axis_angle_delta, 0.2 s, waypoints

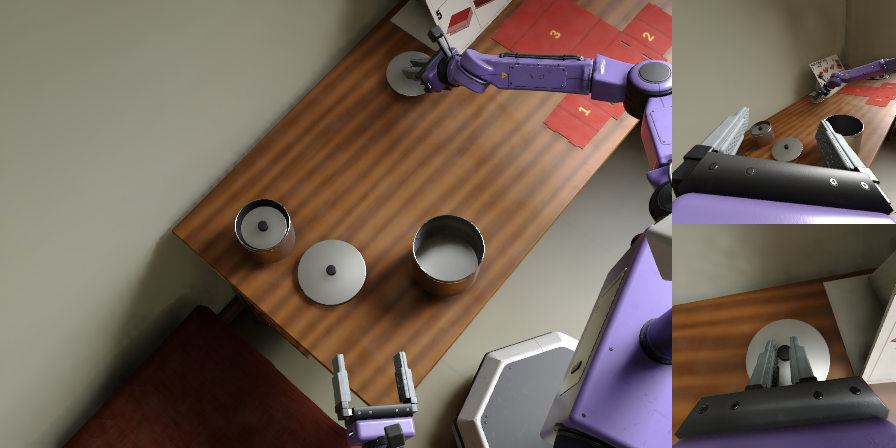R 671 -474 41, 74 -16 -66, -21 -98 0, 19. L 422 207 318, 59 -80 -7, -76 -52 -39, 94. Camera 286 391 1495, 23 -29 -93, -88 -47 -7

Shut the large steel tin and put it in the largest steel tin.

right position: 0.8 3.7 3.0; rotation: 0.00 0.00 1.00 3.5; gripper: 0.0
left position: 0.0 0.0 0.0
